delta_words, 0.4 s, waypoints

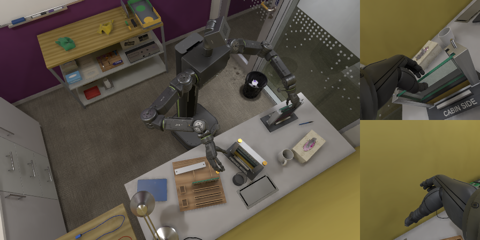R 194 995 258, 75 53 -40, -30 -27 -92, 81, tips 13 -10 103, 18 89 104, 3 90 105, -11 90 102, -24 88 86. L 772 1336 751, 8 99 -9, -50 12 86, 20, tips 12 -23 105, 20 -56 106, 5 -56 106, -8 -34 53, -18 -32 49. Base. Camera 2291, -2 90 43, 100 2 0

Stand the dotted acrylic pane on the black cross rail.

R right 0 L right 6 up 93 away 9 tipnear 7 ccw 8 tipright 12 open 1t500501500i500500500m500500500r500500502l500499501 B500500500
